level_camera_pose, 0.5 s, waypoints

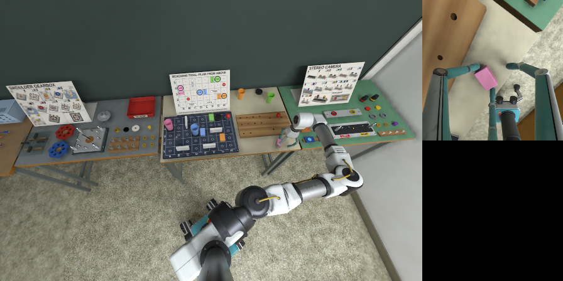R 490 1014 505, 0 100 0, 11 0 -99, 74, tips 0 -42 199, 38 22 200, -38 22 200. Base. Head -36 62. Camera 1033, 0 89 46, 100 1 0
R623754376500600500511500401074t500500500i500500500m500500500 B500500500 E500500

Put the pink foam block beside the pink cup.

R623754376500600500511500401059t500506500i494496500m508495500 E501500
